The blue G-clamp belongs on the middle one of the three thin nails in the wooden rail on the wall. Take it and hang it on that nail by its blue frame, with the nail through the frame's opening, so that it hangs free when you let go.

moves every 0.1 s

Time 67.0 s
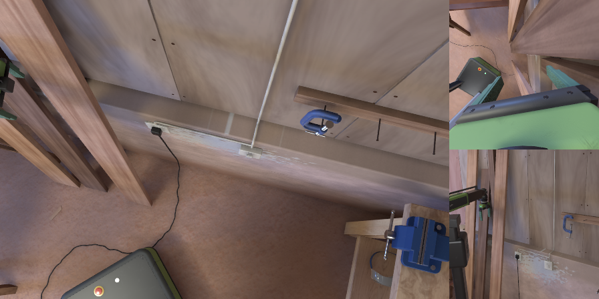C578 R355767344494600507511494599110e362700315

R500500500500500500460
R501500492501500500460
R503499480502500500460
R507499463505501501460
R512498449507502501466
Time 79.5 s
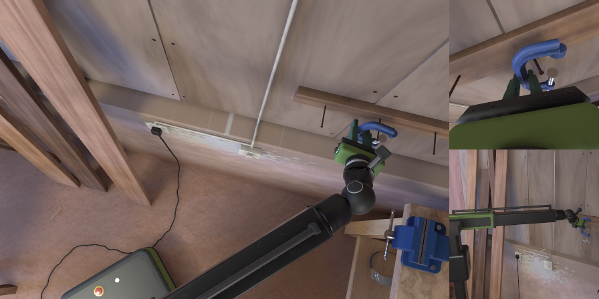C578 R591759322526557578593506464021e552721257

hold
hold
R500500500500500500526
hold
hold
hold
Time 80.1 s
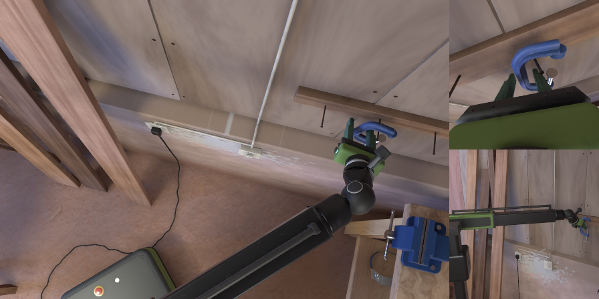C578 R591759322526557578593506464047e552721257

R499501499
R497500493
R494500484
R490500472
R486500462
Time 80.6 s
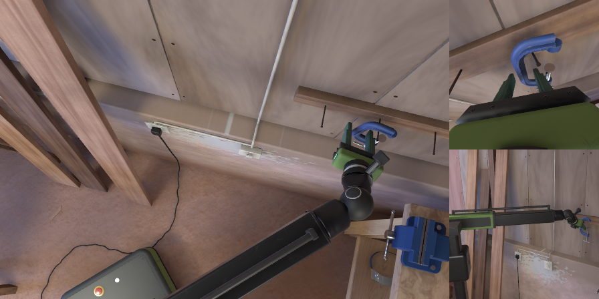C578 R589759317526557578593506464047e550721253

R483500453
R483500449
R484500455
R488501464
R492501479
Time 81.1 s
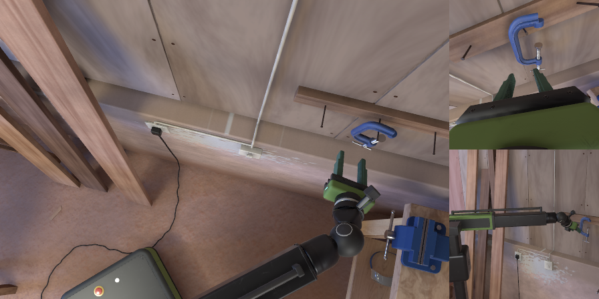C578 R583759298526557578593506464047e543721235

hold
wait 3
R500500500
hold
R501500500
hold
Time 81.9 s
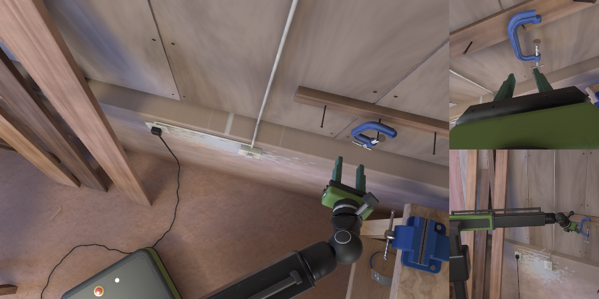C578 R582759296526557578593506464047e542721233

hold
hold
hold
hold
hold
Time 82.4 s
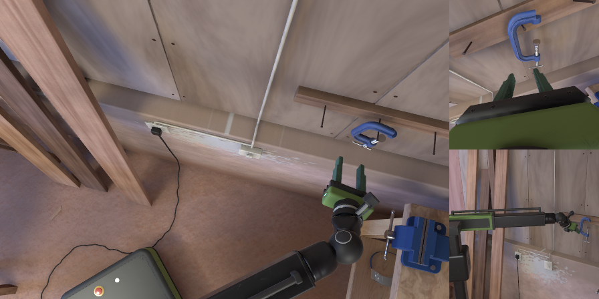C578 R582759296526557578593506464047e542721233

hold
hold
hold
hold
hold
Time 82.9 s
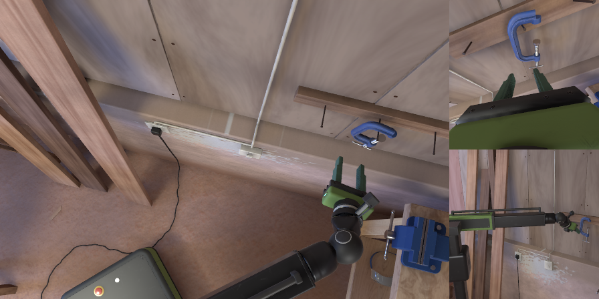C578 R582759296526557578593506464047e542721233

done
